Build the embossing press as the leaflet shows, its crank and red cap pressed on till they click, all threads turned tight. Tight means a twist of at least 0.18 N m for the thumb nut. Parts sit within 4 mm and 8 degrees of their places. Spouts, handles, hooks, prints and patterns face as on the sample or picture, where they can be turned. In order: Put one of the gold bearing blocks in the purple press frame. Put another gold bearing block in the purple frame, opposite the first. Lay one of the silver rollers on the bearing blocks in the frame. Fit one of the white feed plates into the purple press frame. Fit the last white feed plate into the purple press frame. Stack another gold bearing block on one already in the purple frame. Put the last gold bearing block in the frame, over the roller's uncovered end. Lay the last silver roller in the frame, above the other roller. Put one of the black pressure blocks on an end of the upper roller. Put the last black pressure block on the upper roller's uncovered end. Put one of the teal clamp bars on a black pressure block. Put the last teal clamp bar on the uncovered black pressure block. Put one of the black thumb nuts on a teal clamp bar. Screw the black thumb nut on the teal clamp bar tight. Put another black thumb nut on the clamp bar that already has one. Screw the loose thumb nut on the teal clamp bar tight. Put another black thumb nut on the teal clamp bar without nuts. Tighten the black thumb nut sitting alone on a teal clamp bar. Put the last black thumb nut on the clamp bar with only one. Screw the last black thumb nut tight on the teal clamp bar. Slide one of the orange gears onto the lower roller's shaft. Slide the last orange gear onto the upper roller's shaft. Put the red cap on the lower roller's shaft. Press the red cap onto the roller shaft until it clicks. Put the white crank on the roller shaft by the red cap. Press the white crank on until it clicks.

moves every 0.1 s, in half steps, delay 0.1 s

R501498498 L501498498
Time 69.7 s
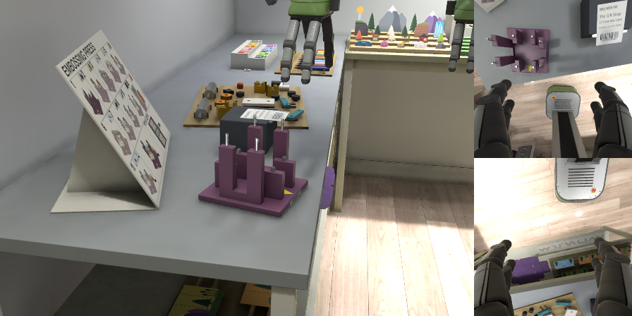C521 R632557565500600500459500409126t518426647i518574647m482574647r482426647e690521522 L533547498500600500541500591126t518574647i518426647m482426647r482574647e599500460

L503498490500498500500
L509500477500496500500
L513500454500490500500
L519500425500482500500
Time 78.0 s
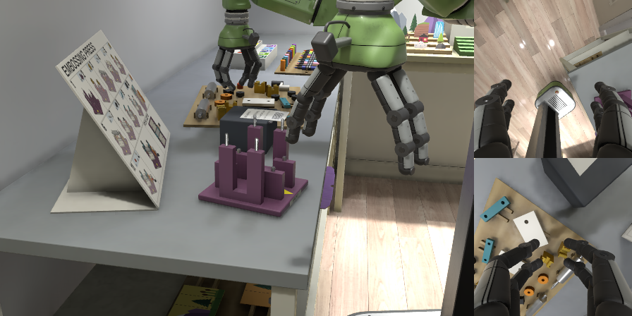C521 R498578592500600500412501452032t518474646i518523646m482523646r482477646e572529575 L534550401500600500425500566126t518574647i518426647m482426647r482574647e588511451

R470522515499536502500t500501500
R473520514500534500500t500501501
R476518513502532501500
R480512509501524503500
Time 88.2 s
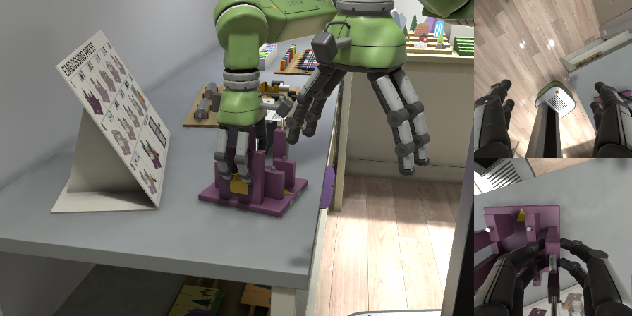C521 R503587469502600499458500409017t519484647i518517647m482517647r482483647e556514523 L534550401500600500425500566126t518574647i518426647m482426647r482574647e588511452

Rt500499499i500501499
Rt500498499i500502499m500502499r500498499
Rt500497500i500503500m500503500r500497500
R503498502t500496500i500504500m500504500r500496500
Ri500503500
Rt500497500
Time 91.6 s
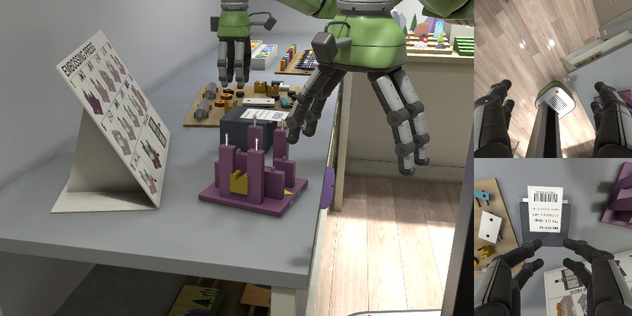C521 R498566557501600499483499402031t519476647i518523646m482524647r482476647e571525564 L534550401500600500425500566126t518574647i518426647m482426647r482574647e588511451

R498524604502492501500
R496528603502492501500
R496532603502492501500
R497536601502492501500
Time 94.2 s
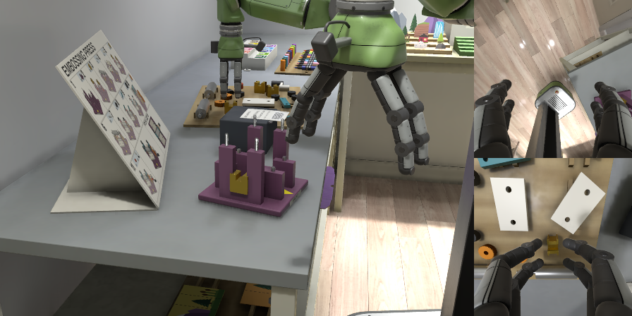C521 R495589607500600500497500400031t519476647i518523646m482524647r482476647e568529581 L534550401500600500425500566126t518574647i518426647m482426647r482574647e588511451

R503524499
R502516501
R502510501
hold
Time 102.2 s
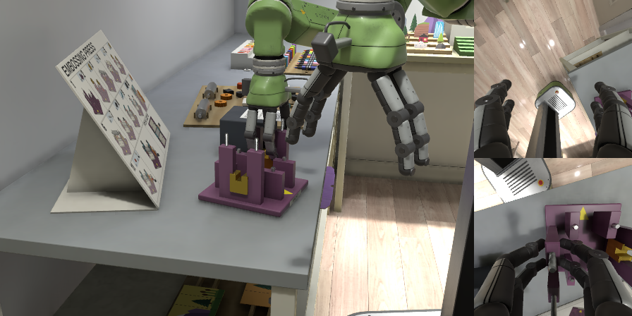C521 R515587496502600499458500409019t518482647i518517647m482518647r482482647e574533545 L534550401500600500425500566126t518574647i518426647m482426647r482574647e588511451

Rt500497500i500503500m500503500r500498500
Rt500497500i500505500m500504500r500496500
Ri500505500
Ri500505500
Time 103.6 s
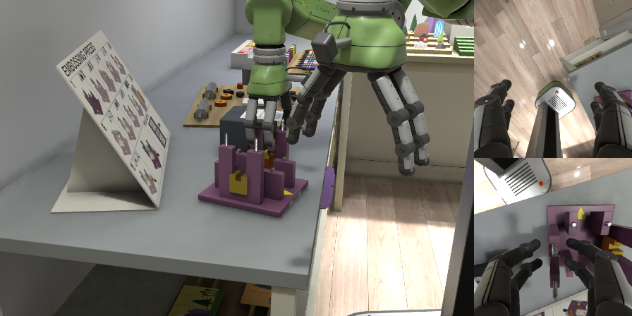C521 R515578496502600499458500409045t518471647i518531647m482529647r482471647e573531545 L534550401500600500425500566126t518574647i518426647m482426647r482574647e588511451

R497422517501492498500
R490444536501484498500i500499500
R483464555502474501500
R479482569503468499500
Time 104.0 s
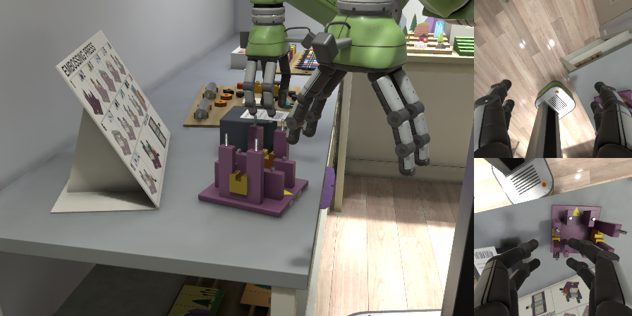C521 R514564501502600499466500406045t518470647i518531647m482530647r482470647e571526546 L534550401500600500425500566126t518574647i518426647m482426647r482574647e588511451

R478490575503466499500
R477492577502464501500t501500500
R478492575502464501500
R478494575503464499500
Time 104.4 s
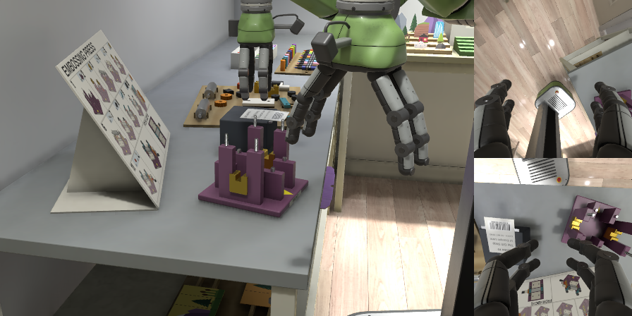C521 R508561519502600500496501400045t519470647i518531647m482530647r482470647e571524553 L534550401500600500425500566126t518574647i518426647m482426647r482574647e588511451

R478496575503464499500
R478498575503464499500
R478500575502464501500
R478506575502464501500
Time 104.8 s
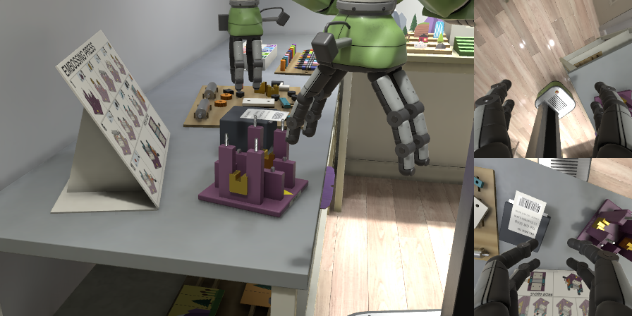C521 R502561536502600502523502403045t519470647i518531647m482530647r482470647e571522558 L534550401500600500425500566126t518574647i518426647m482426647r482574647e588511451

R478510575503464499500
R477512577503464499500
R477514577502464501500
R478514575502464501500
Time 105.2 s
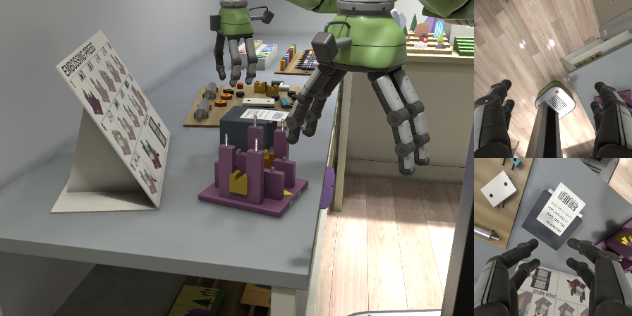C521 R497563550502600503546502411045t519470647i518531647m482530647r482470647e569521563 L534550401500600500425500566126t518574647i518426647m482426647r482574647e588511451

R479514574503464499500
R478512575503464499500
R478514575501464498500
R479518574501464498500
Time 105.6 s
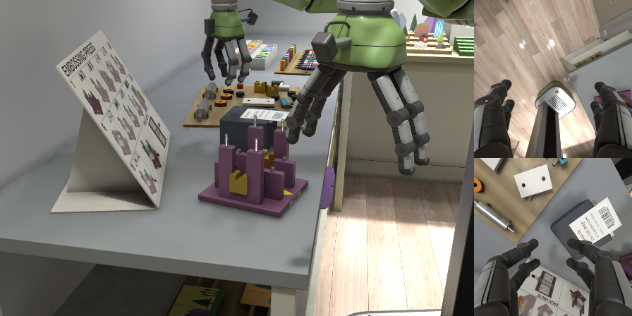C521 R491567568502600504571502430045t519470647i518531647m482530647r482470647e566520568 L534550401500600500425500566126t518574647i518426647m482426647r482574647e588511451

R479522574502464501500
R478522575502464501500
R478526575503466499500
R479530574503466499500
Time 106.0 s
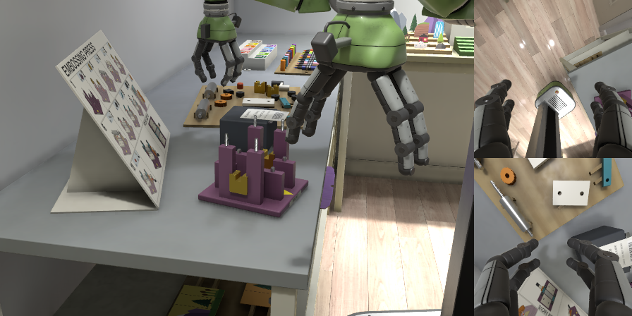C521 R486572585502600506587501451045t519470647i518531647m482530647r482470647e561519573 L534550401500600500425500566126t518574647i518426647m482426647r482574647e588511451

R479532574503464499500
R478534575503464499500
R477536573502464501500
R478536571502466501500
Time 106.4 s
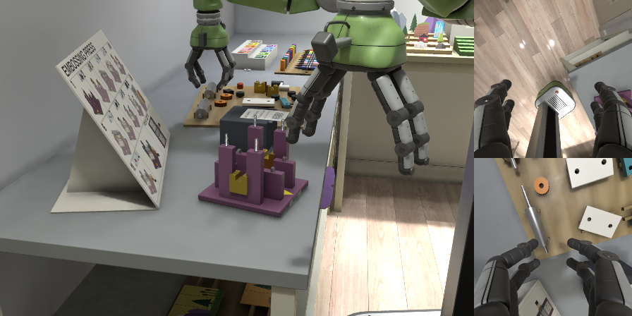C521 R480580601501600507597500477045t519470647i518531647m482530647r482470647e555518579 L534550401500600500425500566126t518574647i518426647m482426647r482574647e588511451

R482534564503470499500
R488524547503478499500
R492514528502486501500
hold
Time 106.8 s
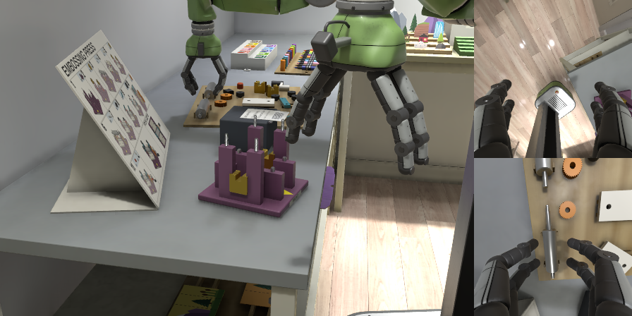C521 R477586611501600508600499493045t519470647i518531647m482530647r482470647e550516584 L534550401500600500425500566126t518574647i518426647m482426647r482574647e588511451

hold
R503498499
R502498501500500500500
hold
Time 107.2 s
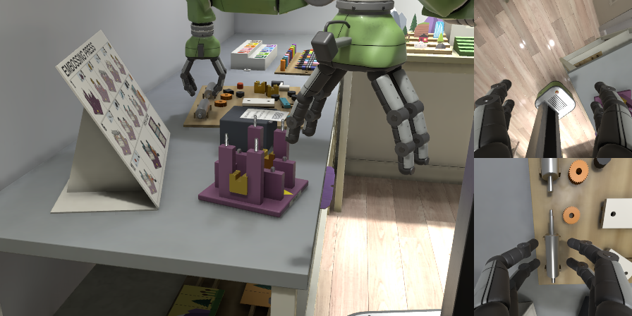C521 R477586612500600508600500495045t519470647i518531647m482530647r482470647e550516584 L535550401500600500425500566126t518574647i518426647m482426647r482574647e588511451

hold
hold
hold
R502498497
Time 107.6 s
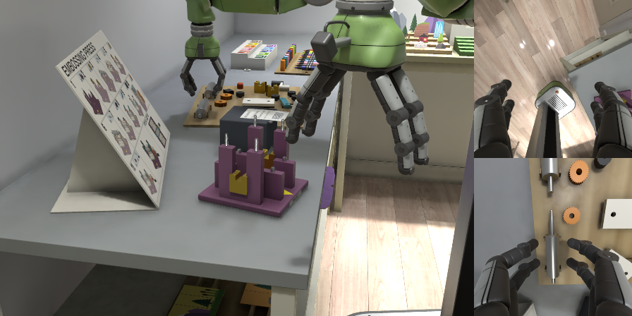C521 R477586612501600508600500495045t519470647i518531647m482530647r482470647e550516584 L534550401500600500425500566126t518574647i518426647m482426647r482574647e588511451

hold
R502498497
hold
hold
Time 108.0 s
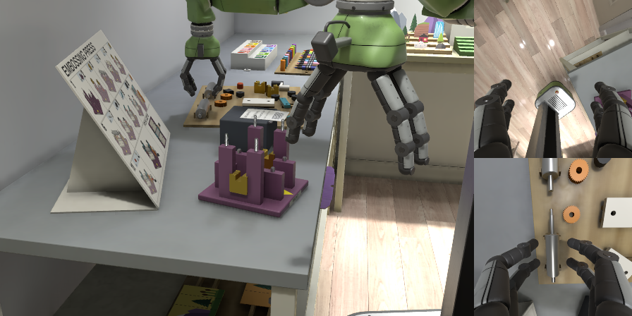C521 R477586612501600508600500495045t519470647i518531647m482530647r482470647e550516584 L534550401500600500425500566126t518574647i518426647m482426647r482574647e588511451

hold
R503502502500500507500
R504504500502500513500
R509508501501500522500
R508512502501500529500
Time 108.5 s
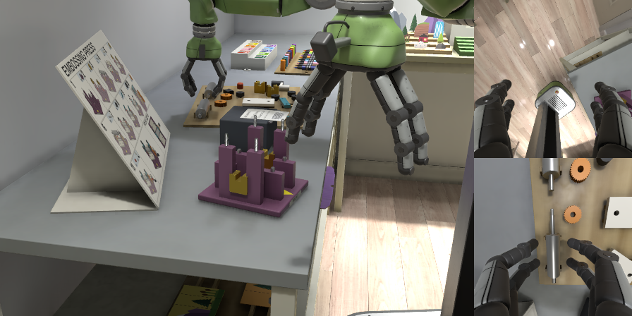C521 R477587612491599509599509495045t519470647i518531647m482530647r482470647e556520583 L534550401500600500425500566126t518574647i518426647m482426647r482574647e588511451

R508520502501500526500
R506526501501500522500
R504532500
R502532501500500504500
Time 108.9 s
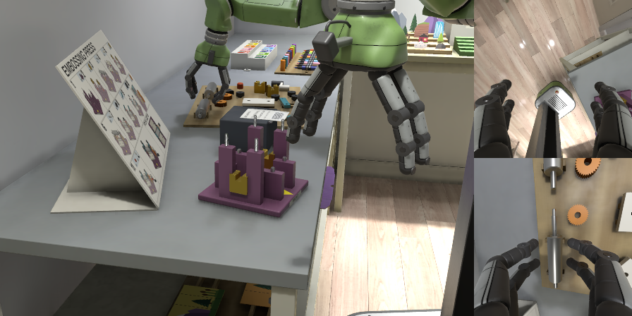C521 R478593612477597509597524495045t519470647i518531647m482530647r482470647e565527581 L535549401500600500425500566126t518574647i518426647m482426647r482574647e588511451

R500522500
R503516499
hold
hold
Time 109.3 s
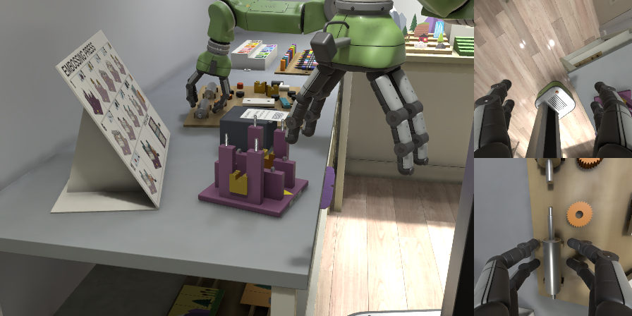C521 R477596612476597509597525495045t519470647i518531647m482530647r482470647e565527581 L534550401500600500425500566126t518574647i518426647m482426647r482574647e588511451

hold
Rm500501500
Rt500503500i500497500m500497500r500504500
Rt500505500i500494500m500495500r500506500
Rt500505500
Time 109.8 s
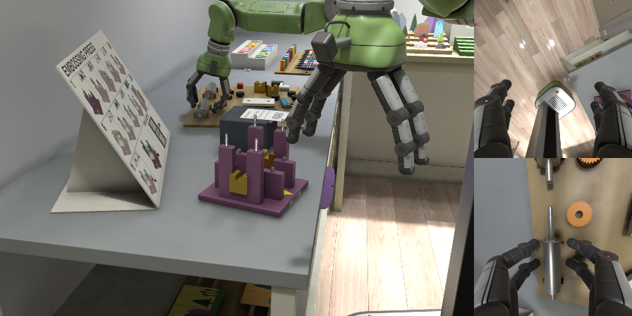C521 R478597612476597509597524495040t519473647i518528647m482527647r482472647e565527581 L534550401500600500425500566126t518574647i518426647m482426647r482574647e588511451

Rt500505500i500494500m500495500r500506500
Rt500505500i500494500m500495500r500506500
Rt500505500i500494500m500495500r500506500
Rt500500499i500499499m500495500r500501499
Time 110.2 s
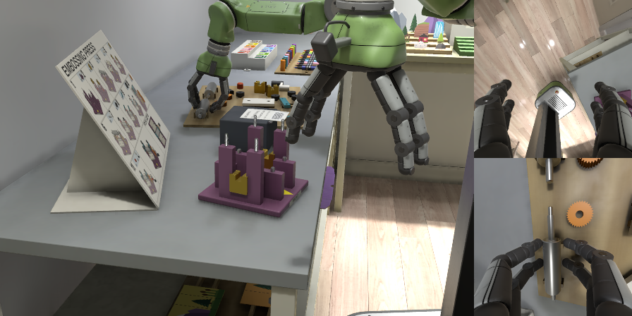C521 R477597612476597509597525495031t519477647i518524648m482521647r482477648e565527581 L534550401500600500425500566126t518574647i518426647m482426647r482574647e588511451

Rt500499499i500499499m500495500
Rt500503499i500496498m500499499r500504498
Rt500514496i500481494m500485494r500520493
Rt500524491i500468486m500471486r500534485
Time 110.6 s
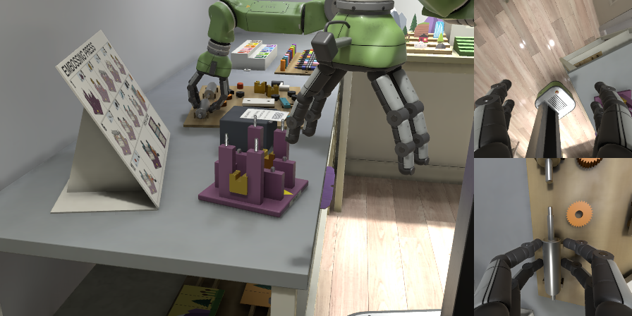C521 R477597612476597509597525495029t519478646i518523646m482519646r482478646e565527581 L534550401500600500425500566126t518574647i518426647m482426647r482574647e588511451

Rt500530486i500459478m500462478r500542478
Rm500462478
Rt500527487r500539479
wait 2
R503484499
R504466498
